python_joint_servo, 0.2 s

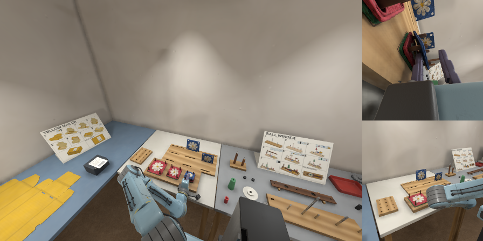R joints 29 101 -36 138 87 -114 15, 103 -409 56, 0 -100 0, 0 0 100, 30. Torso joints 584. Base. Camera -29 99 817, 30 -82 -50, -94 -34 0
arm.servo_j([0.508, 1.761, -0.635, 2.414, 1.518, -1.992, 0.266])
arm.gripper.move(0.030)
torso.move(0.584)
base.move(0.000, 0.000, 0.000)

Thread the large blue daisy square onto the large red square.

pass
